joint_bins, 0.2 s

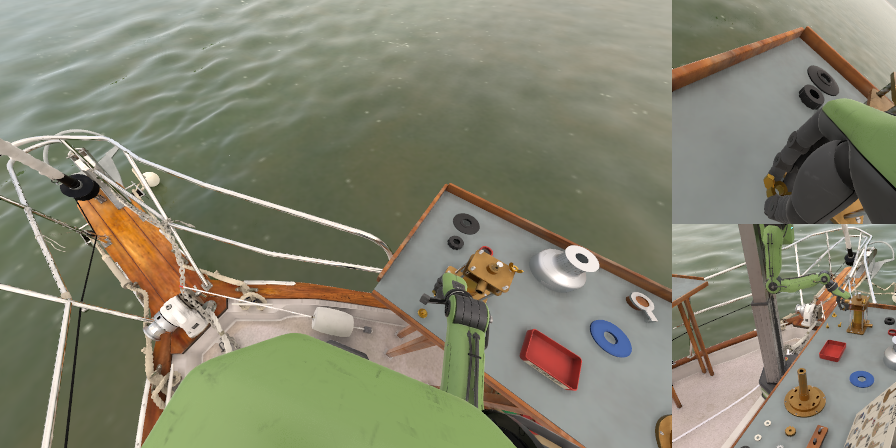R joints -12 8 113 -64 12, 418 -207 66, 0 -1 -100, 99 -14 0, 10, tips 16 31 124, 24 56 125, 7 55 125, -10 43 56. Torso joints 920. Base. Camera 115 24 772, 52 19 -83, 34 -94 0

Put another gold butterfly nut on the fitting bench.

128 130 107 148 133 0 128 129 127 128 128 128 128 127 127 128 128 128 128 128 128 128
